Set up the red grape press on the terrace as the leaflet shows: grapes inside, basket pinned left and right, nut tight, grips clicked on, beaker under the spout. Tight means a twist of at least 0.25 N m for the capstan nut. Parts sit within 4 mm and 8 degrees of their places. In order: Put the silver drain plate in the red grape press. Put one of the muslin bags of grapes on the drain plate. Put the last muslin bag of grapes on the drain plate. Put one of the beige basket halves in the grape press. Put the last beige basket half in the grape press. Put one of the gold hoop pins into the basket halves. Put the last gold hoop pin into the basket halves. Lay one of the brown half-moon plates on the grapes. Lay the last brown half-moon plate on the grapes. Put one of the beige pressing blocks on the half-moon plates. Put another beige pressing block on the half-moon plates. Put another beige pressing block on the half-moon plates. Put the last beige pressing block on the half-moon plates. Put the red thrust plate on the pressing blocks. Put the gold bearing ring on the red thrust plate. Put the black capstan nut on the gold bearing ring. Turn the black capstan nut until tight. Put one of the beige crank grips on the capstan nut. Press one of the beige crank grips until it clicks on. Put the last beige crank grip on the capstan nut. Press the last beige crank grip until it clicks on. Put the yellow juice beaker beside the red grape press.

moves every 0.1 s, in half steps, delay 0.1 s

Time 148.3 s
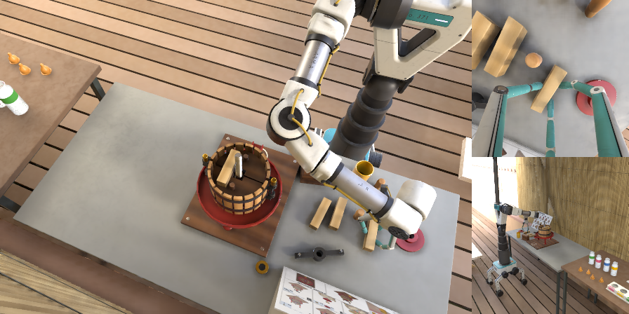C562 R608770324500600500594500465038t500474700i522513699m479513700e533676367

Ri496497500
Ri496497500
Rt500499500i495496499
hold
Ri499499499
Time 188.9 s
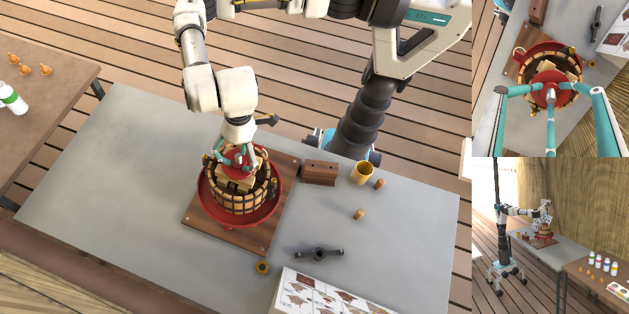C562 R502704356500600499461499408038t500476699i522514699m478514700e478644441

R502498501t500498500i501501499m499501499
Rt500497500i502501500m499501500
Rt500491500i507504500m493504500
Rt500492500i508504500
Rt500494501
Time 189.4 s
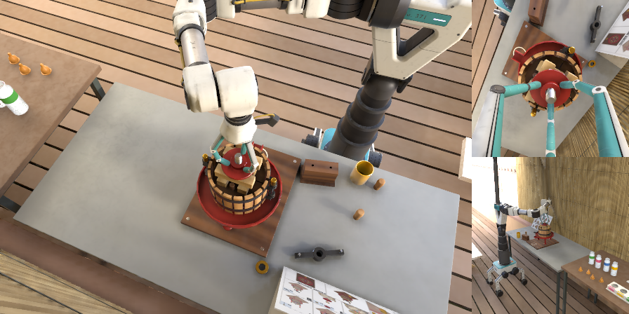C562 R502704356500600499461499408052t500468699i527517699m472517700e478643441

hold
Rt500499500i501500500m499500500
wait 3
R503474502t500502500i498499500m503498500
R504448498t500504500i495497500m505496499
R510422480498508499500t500513497i484490496m517490495
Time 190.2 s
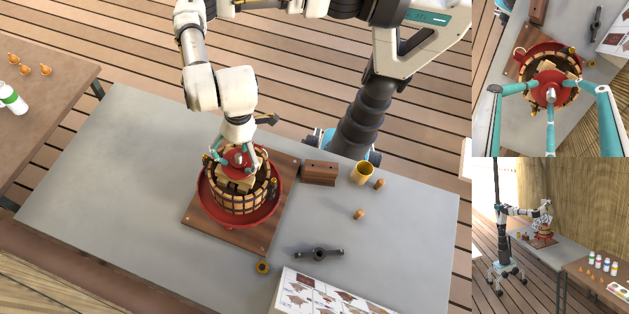C562 R502702356500600499461499408057t500465699i530518699m470517700e478643441

R516414463500518500500t500502500i498499500m503498500
R521436445500540500500t500497501i504502501m495503501
R522468436500564500500e511480435
R523504430500592500500e514490438
R526524427500612500500e516492435
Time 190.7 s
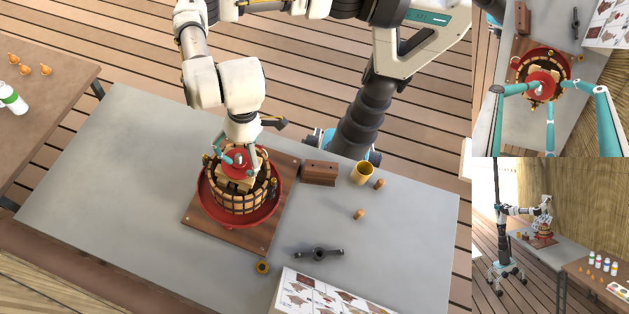C562 R505690346500600499439499421052t500468699i528516699m472516699e480639431

R528538423500624500500
R527542420500628500500
R527542420498630499500
R527542420498630499500
R527542420499632502500
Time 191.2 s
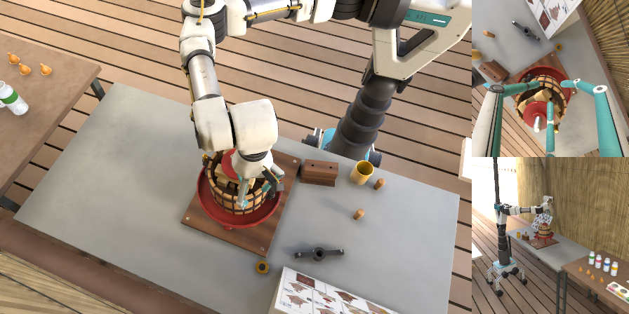C562 R510699330500600500400500499052t500467699i528516699m472516699e484639415

R527544420499632502500
R527546420499632502500
R527546420497630501500
R527546420499620502500e544516431
R527544420499606502500e547514433
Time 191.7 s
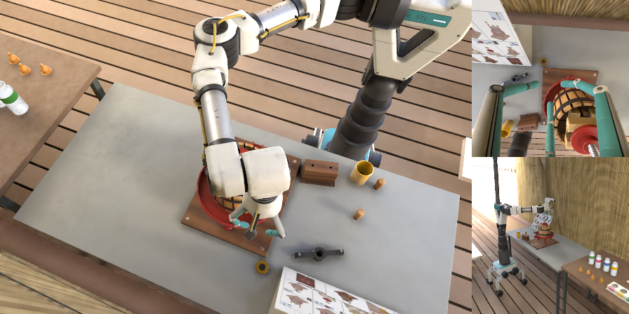C562 R515709312500600501442500581052t500467699i528516699m472516699e492642400

R525540431499576502500
R521532445497546501500
R512518468
R507508485
hold
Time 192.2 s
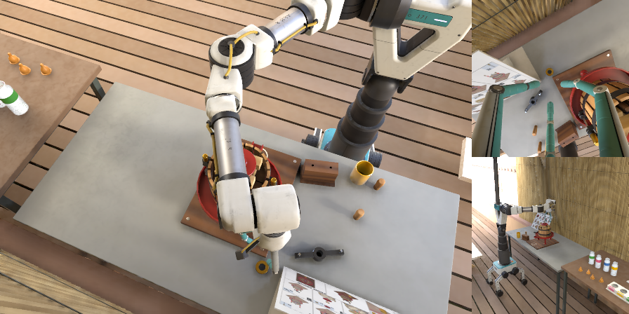C562 R518716300500600501482499598052t500467699i528516699m472516699e501645387

R503498502500500500500
hold
hold
Re501492498
Re502478497
Re503462499
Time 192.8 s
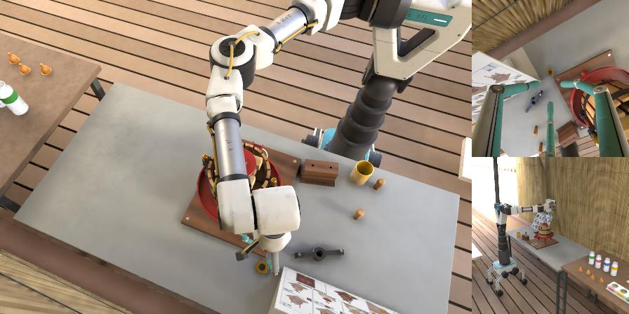C562 R519716300500600501482499598052t500467699i528516699m472516699e501645387

Re505452499
Re507450500
R502496501e509454496
Re509458496
Re515456495
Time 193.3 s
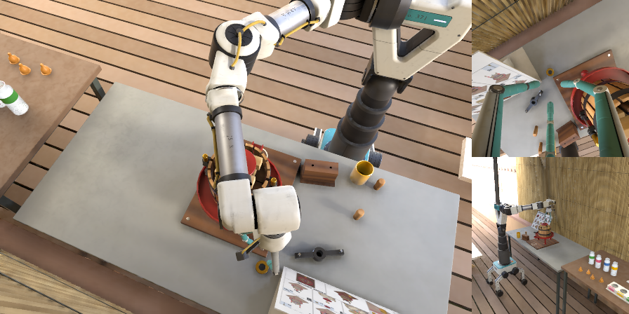C562 R519716300500600501482499598052t500467699i528516699m472516699e502635387

hold
hold
hold
hold
hold
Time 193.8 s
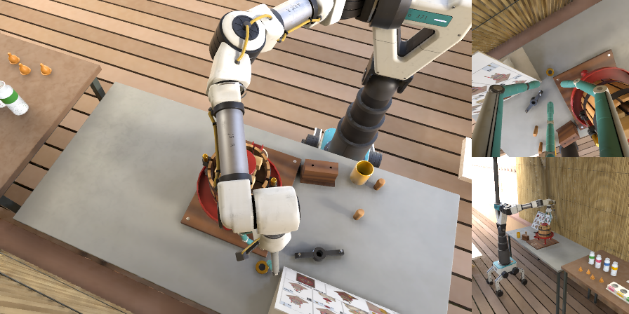C562 R519716299500600501482499598052t500467699i528516699m472516699e504629386

R503500502
R503522502
R503550502e500522493
R503588502
R502618501
R502638501
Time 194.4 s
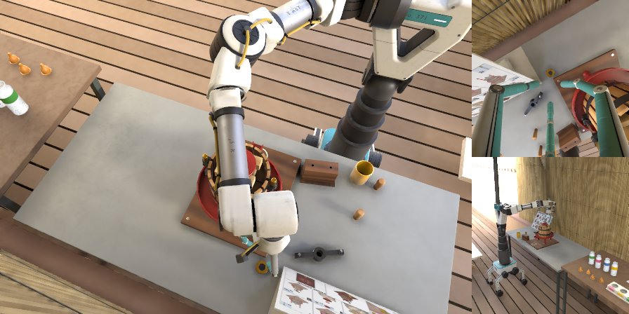C562 R519724299500600501482499598052t500467699i528516699m472516699e504631385

R502646501497500501500
R502644504
R502638504
R502618504
R503590502
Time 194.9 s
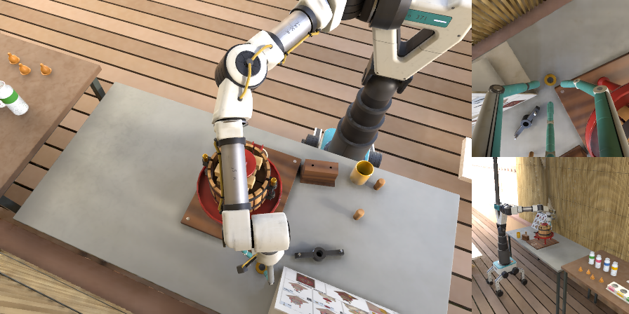C562 R518754300500600500482500598052t500467699i528516699m472516699e506648382

R503552502
hold
hold
hold
R502498501
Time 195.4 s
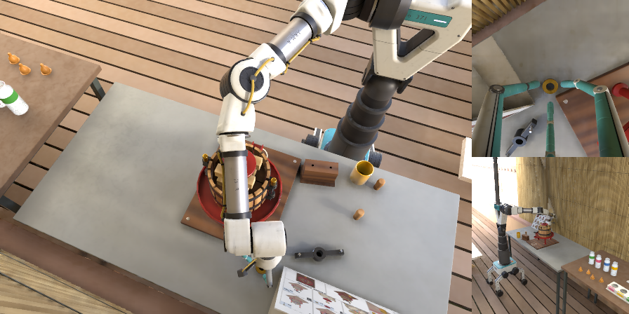C562 R519766300500600500482500598052t500467699i528516699m472516699e507655380

R502498501
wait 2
R503510502500502500500
R502524501
R502534501
R502534501
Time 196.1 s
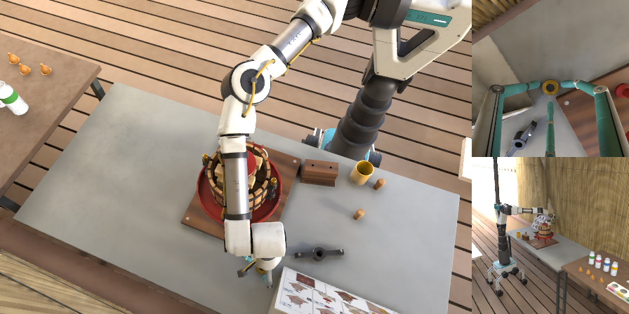C562 R519769300500600500483500599052t500467699i528516699m472516699e508656380

R503522502
R502510501500500500500
hold
hold
hold
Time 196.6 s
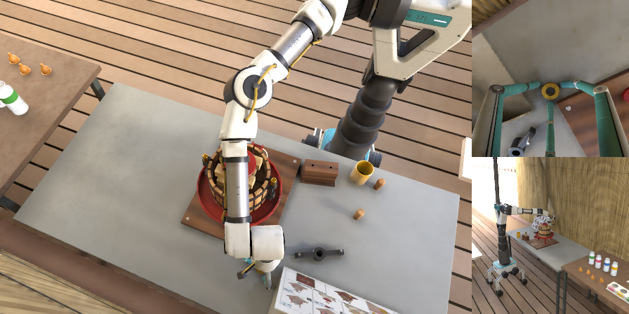C562 R519773299500600500483500599052t500467699i528516699m472516699e509660379

R503498502
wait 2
Rt500505500i496498500m503498500
hold
Rt500505500m503498500
Rt500505500i496498500m503498500
Rt500505500m503498500
Rt500505500i496498500m503498500
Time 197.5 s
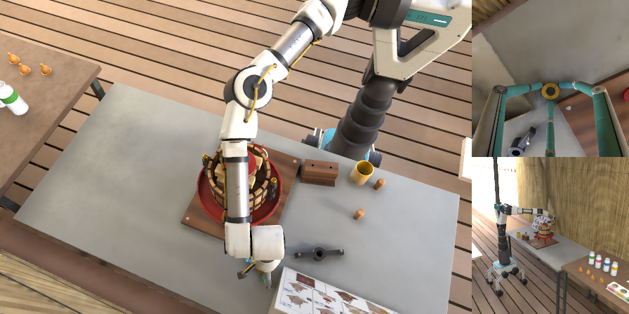C562 R519773299500600500483500599042t500474699i524514699m476514699e509660379

Rt500505500i496498500m503498500
Rt500500501m503498501
Rt500499500i501500500m499501501
Rt500505499i495497499m504498499
Rt500510497i490494497m509495497
Ri489493497m510495497
R502486504
R502464504m509495497e495476501
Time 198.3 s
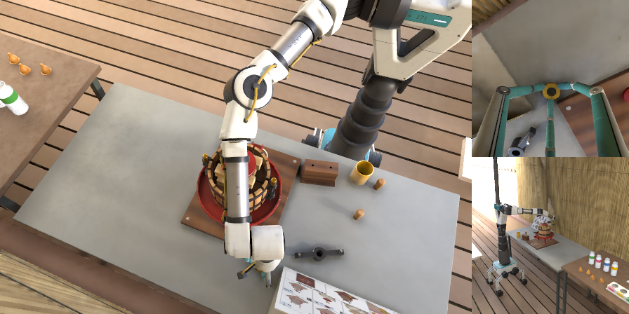C562 R519773299500600500483500599033t500479699i521513699m479512699e509660379

R498428511t500507498
R493394524
R489370542
R485358556
R485354563
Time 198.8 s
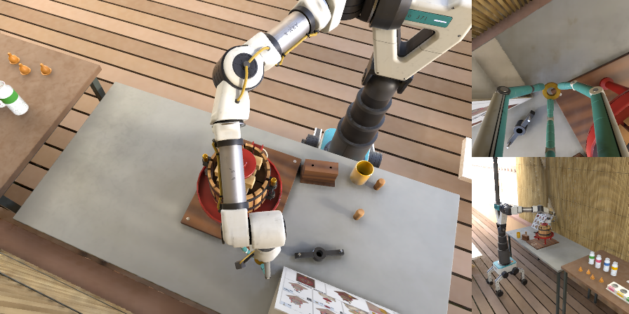C562 R517755304500600499483501599033t500479699i521513699m480512699e504648384

R484356565503502499500
R484356565e462424571
R484356565503502499500
R484354565502502501500
R483356567
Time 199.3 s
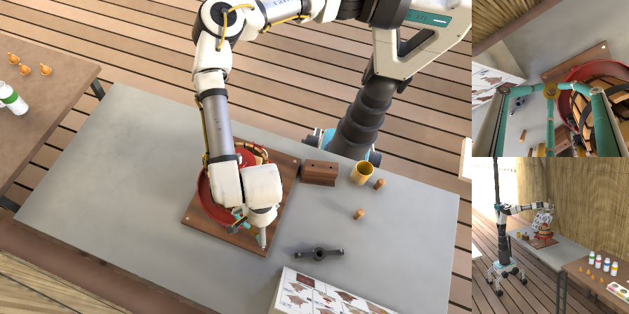C562 R513725317500600499484501599033t500479699i521513699m480512699e493630400

R482360573502502501500
R477370584503504499500
R474380597e471466602
R470388608503504499500
R470406612
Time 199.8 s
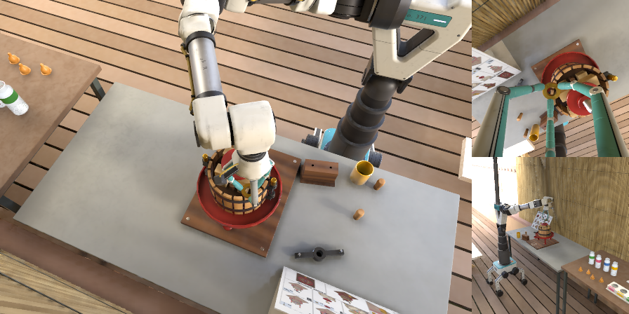C562 R508698334500600499486501599033t500479699i521513699m480512699e487620419

R468434616
R472472600503502499500
R482506569
R493522538
hold
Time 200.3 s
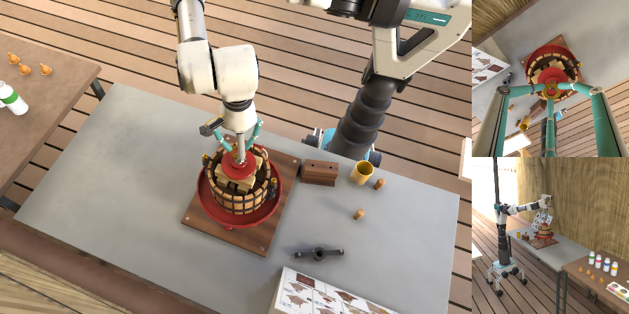C562 R502689355500600500488501599033t500479699i521513699m480512699e482622440

hold
R503500502
hold
hold
hold
hold
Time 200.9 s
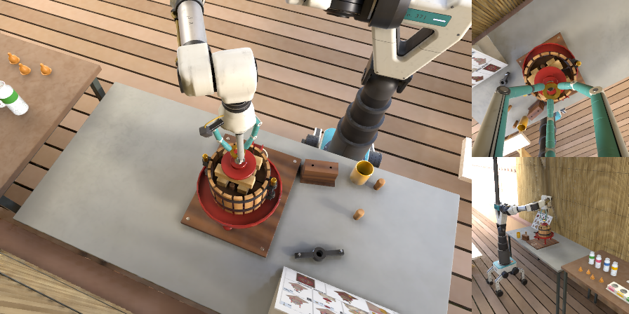C562 R502691356500600500488500599033t500479699i521513699m480512699e481623442

R504498498499500502500
R505500496497500501500
R505508496
R504518500
R503528502
R503534502i489493496m510496497e497510505
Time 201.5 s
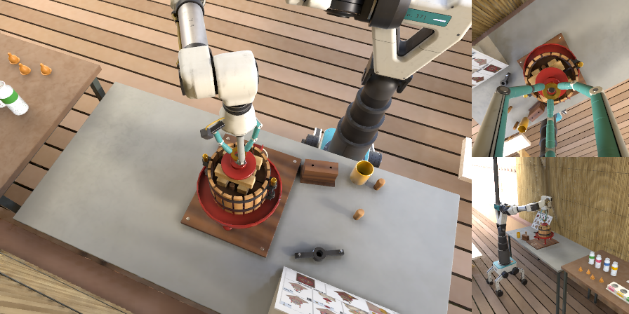C562 R502693355500600499488501599033t500479699i521513699m480512699e481624441

R502538501e498508503
R503538502
R503526502
R503512502
hold
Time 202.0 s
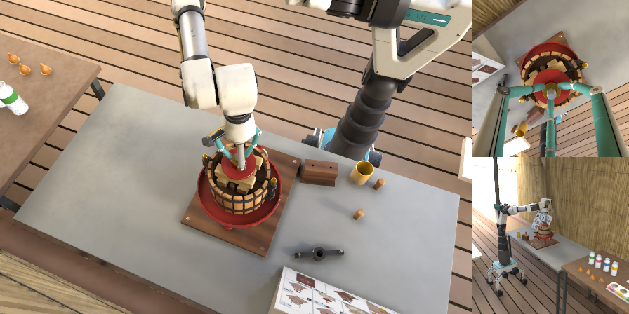C562 R502701355500600500488501599033t500479699i521513699m480512699e481625442

Rt500506498i489494497m509495497
hold
hold
hold
Rt500503500i494497499m505498499
Rt500500501i500500501m500500501
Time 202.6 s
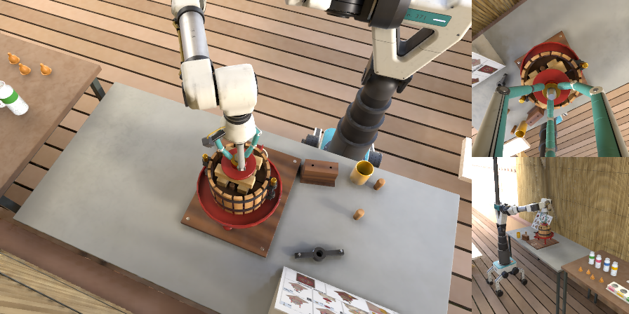C562 R502701355500600499488501599033t500479699i521513699m480512699e481625442

Rt500499500i501500500m499500500
Rt500499499i501501499m499501499
Rt500498499i502501499m498501499
Rt500497500i502501500m498502500
Rt500492500i505503500m494503500
Rt500492501m495503501
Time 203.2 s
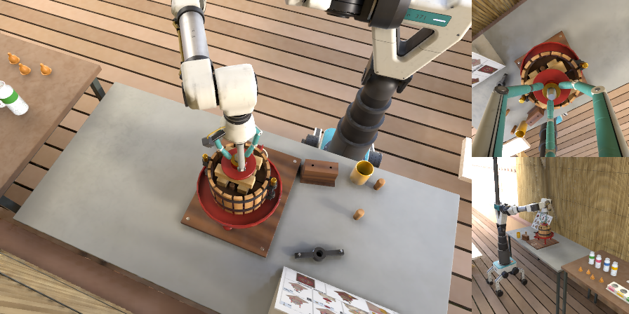C562 R502701355500600499488501599040t500476699i524514699m477513699e481625442

Ri503501500
Rt500498500
hold
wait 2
R503476502t500499500i501501500m499500500
R505452499
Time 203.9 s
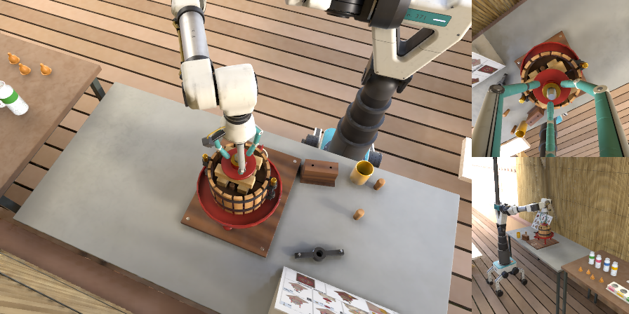C562 R502701355500600499488501599052t500468699i528516699m472516700e481625442

R523430486
R544424470
R566440453
R581468444500502500500e524460428
R584514441
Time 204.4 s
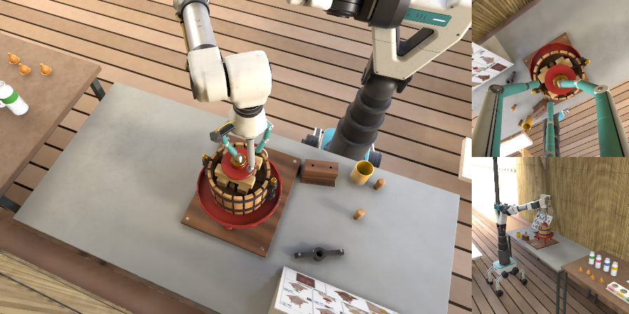C562 R509689349500600499488501599054t500467699i529517699m471516700e483620436

R583552440500504500500
R583584440
R586600439500504500500
R588608436
R589610437e537526401
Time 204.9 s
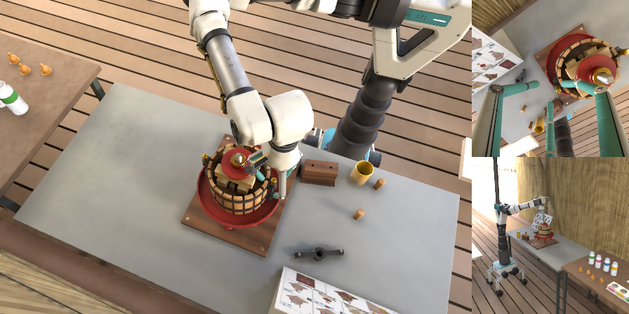C562 R526702336500600500490500600054t500467699i529517699m471516700e488617418

R587612438497502501500
R586614439498504499500
R586614439
R586614439498504499500
R584614441
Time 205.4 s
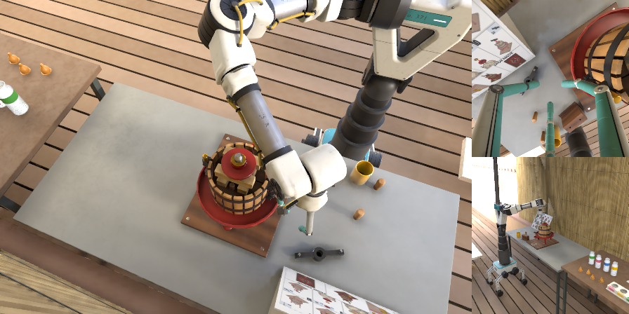C562 R544727323500600501492499600054t500467699i529517699m471516700e498624395

R584614441497502501500e567560412
R582612445
R576608448
R555592463
R531572479
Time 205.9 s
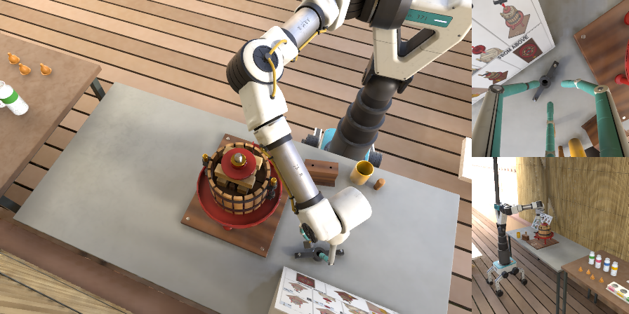C562 R561751310500600501493499600054t500467699i529517699m471516700e513637376

R511542493
hold
hold
hold
hold
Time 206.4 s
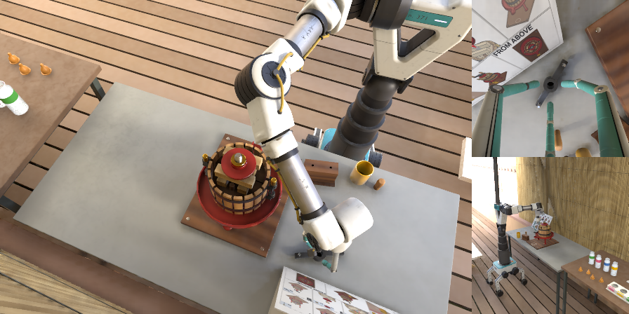C562 R563759308500600500493500600054t500467699i529517699m471516700e517644372

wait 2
R502516501
R502532501
R503546502
R503548499
R502546501
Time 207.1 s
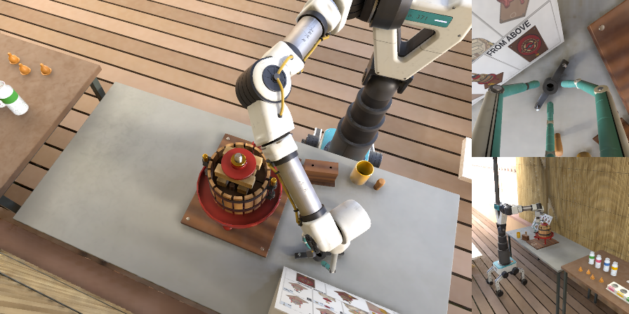C562 R563763308500600500493500600054t500467699i529517699m471516700e517647372

R502542501
R502528501
hold
R503502502
hold
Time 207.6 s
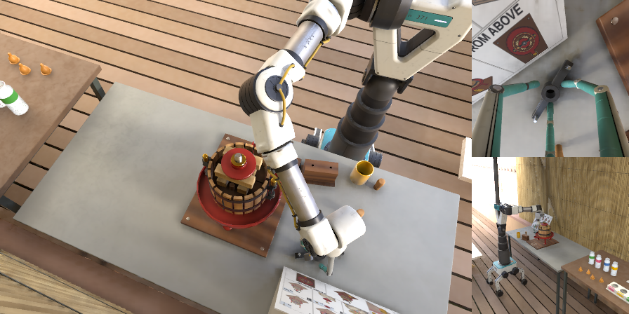C562 R563771308500600500493500600054t500467699i529517699m471516700e519652371

hold
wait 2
Rt500504500i496498500m505498500
hold
Rt500505500m504498500
Rt500504500i497498500m504497500
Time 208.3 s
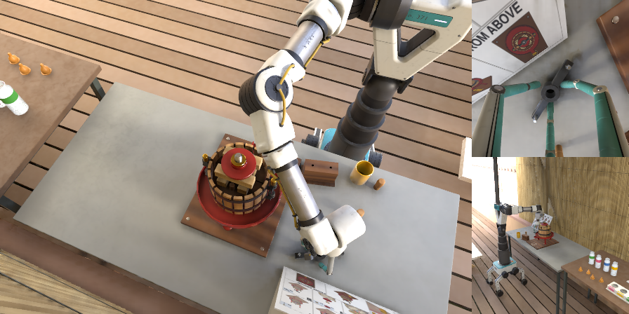C562 R563771308500600500493500600047t500470699i526515699m475515699e519652371

Rt500504500i497498500m504497500
Rt500504500i497498500m500499500
Rt500504500i497498500
Rt500499500i497498500m499500500
Ri496497500
hold
Ri496497500
